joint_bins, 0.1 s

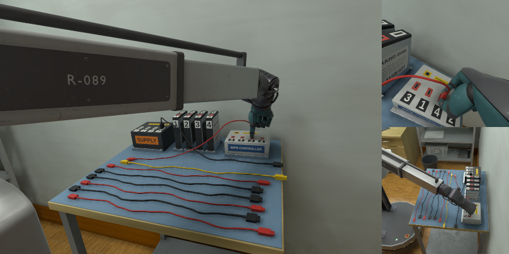R joints 24 80 256 24 -53 -24, 815 -251 78, -4 20 -98, 99 -10 -6, 0, tips 14 38 121, 16 63 122, 7 32 70, -8 29 64, -17 31 57. Torso joints 700. Base. Camera 1 -329 386, 88 35 -31, 34 -94 -9

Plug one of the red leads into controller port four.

128 129 127 127 127 130 0 128 128 128 128 128 128 128 128 128 129 128 128 128 128 128 128 128 128 128
